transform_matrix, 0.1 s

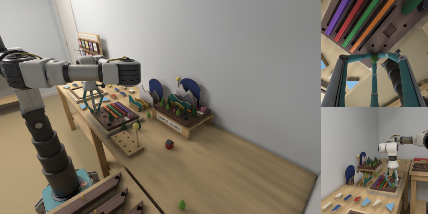R 293 -62 53, -1 2 -100, -98 -20 1, 24, tips 0 -18 199, 15 9 200, -17 10 199. Base. Camera 31 -996 554, 56 67 -48, 76 -65 -2
matrix: 0.196 -0.980 -0.013 0.293 -0.980 -0.197 0.019 -0.062 -0.021 0.009 -1.000 0.053; gripper: 0.024; thumb: 0.000 -0.018 0.199; index: 0.015 0.009 0.200; middle: -0.017 0.010 0.199
base: 0.000 0.000 0.000

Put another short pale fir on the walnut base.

matrix: 0.196 -0.980 -0.012 0.293 -0.980 -0.196 0.019 -0.062 -0.021 0.008 -1.000 0.053; gripper: 0.028; thumb: 0.000 -0.020 0.199; index: 0.018 0.010 0.200; middle: -0.018 0.010 0.199
